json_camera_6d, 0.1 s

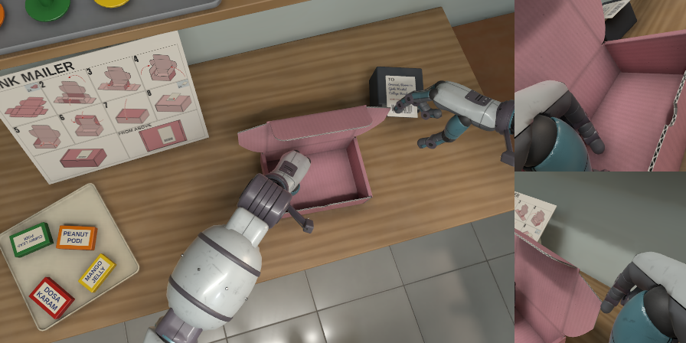R 338 -102 878, -43 28 86, -57 -82 -1, 45, tips 21 13 154, 21 103 155, 8 55 92. L 81 28 1018, -2 28 96, -45 86 -25, 11, tips 21 -36 153, 23 -81 155, 9 -54 93. Camera 1007, 2 -28 -96
{"right": {"position": [0.338, -0.102, 0.878], "rotation": [-0.705, 0.493, -0.510, -0.568, -0.823, -0.011], "gripper": 0.045, "thumb": [0.021, 0.013, 0.154], "index": [0.021, 0.103, 0.155], "middle": [0.008, 0.055, 0.092]}, "left": {"position": [0.081, 0.028, 1.018], "rotation": [0.893, 0.438, -0.109, -0.451, 0.856, -0.254], "gripper": 0.011, "thumb": [0.021, -0.036, 0.153], "index": [0.023, -0.081, 0.155], "middle": [0.009, -0.054, 0.093]}}

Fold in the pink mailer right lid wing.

{"right": {"position": [0.341, -0.106, 0.895], "rotation": [-0.798, 0.268, -0.540, -0.414, -0.895, 0.168], "gripper": 0.046, "thumb": [0.021, 0.013, 0.154], "index": [0.021, 0.102, 0.155], "middle": [0.008, 0.054, 0.093]}, "left": {"position": [0.081, 0.032, 1.034], "rotation": [0.891, 0.441, -0.110, -0.454, 0.854, -0.253], "gripper": 0.010, "thumb": [0.020, -0.038, 0.153], "index": [0.023, -0.082, 0.155], "middle": [0.008, -0.055, 0.092]}}
